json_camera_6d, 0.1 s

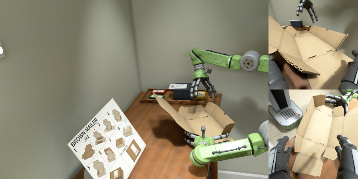R 401 33 1736, 11 97 -23, -87 -2 -50, 126, tips 18 -76 146, 18 74 147, -18 74 146, -18 -74 146. L 363 234 1513, 32 -20 93, 95 1 -32, 126, tips 18 101 127, 18 -101 129, -18 -102 129, -18 102 128. Base. Camera 1638, -12 -92 -38
{"right": {"position": [0.401, 0.033, 1.736], "rotation": [0.487, -0.259, -0.834, -0.866, -0.022, -0.499], "gripper": 0.126, "thumb": [0.018, -0.076, 0.146], "index": [0.018, 0.074, 0.147], "middle": [-0.018, 0.074, 0.146], "ring": [-0.018, -0.074, 0.146]}, "left": {"position": [0.363, 0.234, 1.513], "rotation": [-0.051, -0.981, -0.190, 0.947, 0.012, -0.321], "gripper": 0.126, "thumb": [0.018, 0.101, 0.127], "index": [0.018, -0.101, 0.129], "middle": [-0.018, -0.102, 0.129], "ring": [-0.018, 0.102, 0.128]}, "base": [0.000, 0.000, 0.000]}

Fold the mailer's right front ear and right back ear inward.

{"right": {"position": [0.398, 0.039, 1.723], "rotation": [0.606, -0.217, -0.765, -0.783, 0.008, -0.622], "gripper": 0.126, "thumb": [0.018, -0.075, 0.146], "index": [0.018, 0.075, 0.147], "middle": [-0.018, 0.074, 0.147], "ring": [-0.018, -0.074, 0.147]}, "left": {"position": [0.363, 0.234, 1.513], "rotation": [-0.053, -0.980, -0.189, 0.947, 0.011, -0.321], "gripper": 0.126, "thumb": [0.018, 0.101, 0.127], "index": [0.018, -0.103, 0.128], "middle": [-0.018, -0.102, 0.129], "ring": [-0.018, 0.102, 0.129]}, "base": [0.000, 0.000, 0.000]}
